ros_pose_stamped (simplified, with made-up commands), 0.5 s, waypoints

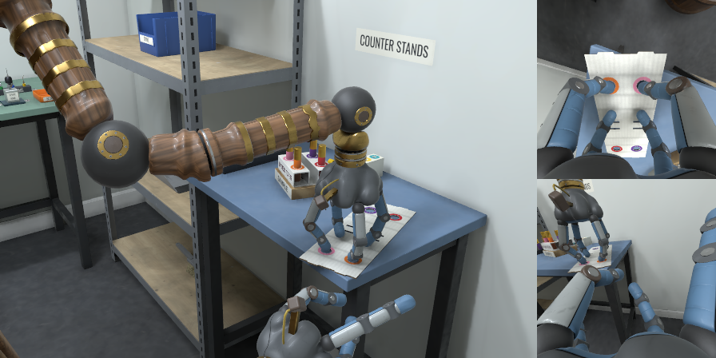R 700 -23 810, 65 76 0, 47 -40 -79, 20, tips 0 -20 179, 146 0 158, 0 19 178, -146 0 157. L 728 195 821, 3 6 -100, -98 -20 -4, 65, tips 0 42 179, 42 0 179, 0 -42 179, -42 0 179. Base. Camera 591 -729 1366, -2 91 -40, 100 3 0
right_pose: {position: {x: 0.6997, y: -0.0230, z: 0.8103}, orientation: {x: -0.706, y: 0.015, z: -0.449, w: 0.547}}
right_gripper: {position: 0.0196}
right_thumb: {thumb_x: 0.0000, thumb_y: -0.0201, thumb_z: 0.1790}
right_index: {index_x: 0.1456, index_y: 0.0000, index_z: 0.1580}
right_middle: {middle_x: 0.0000, middle_y: 0.0190, middle_z: 0.1784}
right_ring: {ring_x: -0.1463, ring_y: 0.0000, ring_z: 0.1572}
left_pose: {position: {x: 0.7275, y: 0.1952, z: 0.8210}, orientation: {x: -0.776, y: 0.630, z: 0.007, w: 0.032}}
left_gripper: {position: 0.0647}
left_thumb: {thumb_x: 0.0000, thumb_y: 0.0421, thumb_z: 0.1787}
left_index: {index_x: 0.0423, index_y: 0.0001, index_z: 0.1791}
left_middle: {middle_x: 0.0000, middle_y: -0.0422, middle_z: 0.1787}
left_ring: {ring_x: -0.0422, ring_y: 0.0000, ring_z: 0.1792}
base: {forward: 0.0000, left: 0.0000, turn_left: 0.000}

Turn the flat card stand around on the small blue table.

right_pose: {position: {x: 0.6995, y: -0.0232, z: 0.8104}, orientation: {x: -0.706, y: 0.015, z: -0.449, w: 0.548}}
right_thumb: {thumb_x: 0.0000, thumb_y: -0.0196, thumb_z: 0.1783}
right_index: {index_x: 0.1459, index_y: 0.0000, index_z: 0.1579}
right_middle: {middle_x: 0.0000, middle_y: 0.0197, middle_z: 0.1784}
right_ring: {ring_x: -0.1469, ring_y: 0.0000, ring_z: 0.1572}
left_pose: {position: {x: 0.7054, y: 0.1914, z: 0.8183}, orientation: {x: -0.627, y: 0.778, z: -0.003, w: 0.034}}
left_index: {index_x: 0.0426, index_y: 0.0001, index_z: 0.1792}
left_middle: {middle_x: 0.0000, middle_y: -0.0418, middle_z: 0.1793}
left_ring: {ring_x: -0.0425, ring_y: 0.0000, ring_z: 0.1793}
base: {forward: 0.0001, left: 0.0001, turn_left: 0.000}
